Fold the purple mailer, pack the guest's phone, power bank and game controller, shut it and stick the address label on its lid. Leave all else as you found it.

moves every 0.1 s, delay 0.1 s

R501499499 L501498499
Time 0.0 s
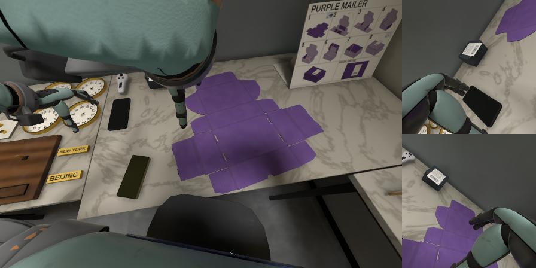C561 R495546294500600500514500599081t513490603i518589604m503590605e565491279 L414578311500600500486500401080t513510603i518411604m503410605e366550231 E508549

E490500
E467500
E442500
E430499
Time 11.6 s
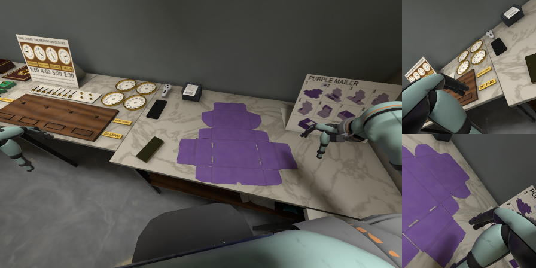C553 R601601316499598483504518598081t513490603i518589604m503590605e630581239 L390584298504600503520502402080t513510603i518411604m503410605e369549205 E490549

L492510517508492489500e500524503
L493513521509491486500e500530505
L497516527510491484500e501535511
L502520533511492482500e503540517
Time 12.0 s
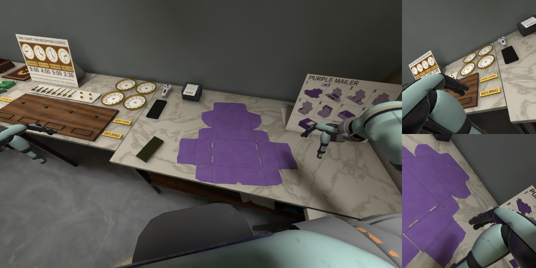C553 R601601316499598483504518598081t513490603i518589604m503590605e630580239 L388589307521596516534508406080t513510603i518411604m503410605e369561208 E490549

L511524539511493481500e505543523
L523526546511495480500e508545533
L538526552511498479500e512544542
L556524557510501480500e517540551
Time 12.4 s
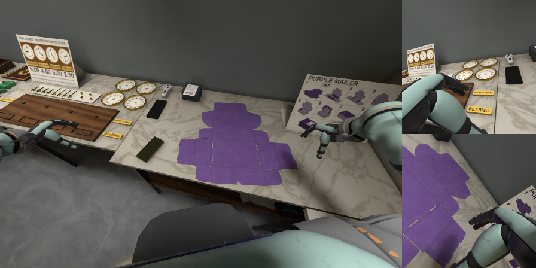C553 R601601316499598483504517598081t513490603i518589604m503590605e631580239 L396600327546582533545510411080t513510603i518411604m503410605e372580223 E490549

L575520559509506482500e522535560
L594515556509511484500e527527567
L612508549509515486500e533517572
L625500537509519490500e539505574
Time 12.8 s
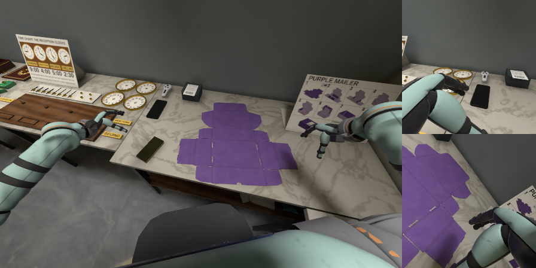C553 R601601316499598482504518598081t513490603i518589604m503590605e631580238 L433609353570562534536510407080t513510603i518411604m503410605e384591252 E490549

L633495522510523495500e545494574
L634494504511527500500e550483571
L629496487511529504500e554473565
L616501473512531509500e557464557
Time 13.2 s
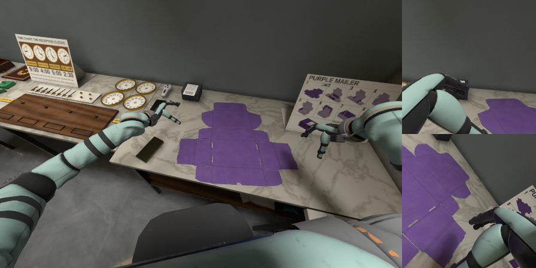C553 R601601316499598482504518598081t513490603i518589604m503590605e630580238 L492608359582555514501523403080t513510603i518411604m503410605e405585283 E490549

L599508463513532513500e558457549
L578515459513531516500e558453539
L556522461513530520500
L536524467514529522500
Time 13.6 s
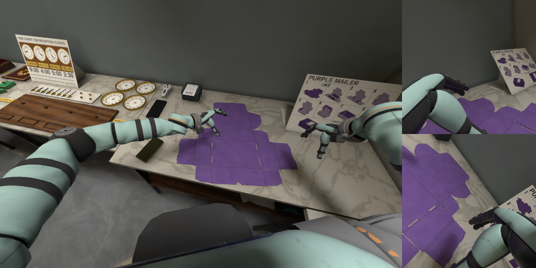C553 R601602316499598482504518598081t513490603i518589604m503590605e630580238 L532615343569571489451535420080t513510603i518411604m503410605e430567300 E490549

L518524477514526523500
L504521487513522524500e548458506
L494516496513518524500
L488511503512515522500
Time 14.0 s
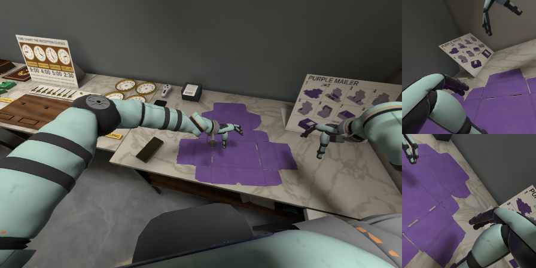C553 R601602316499598482504518598081t513490603i518589604m503590605e630580238 L538625335539591485418527449080t513510603i518411604m503410605e446553304 E490549

L486505507511512520500
L486501509509510517500
L488498509507507513500
L491497507506504509500
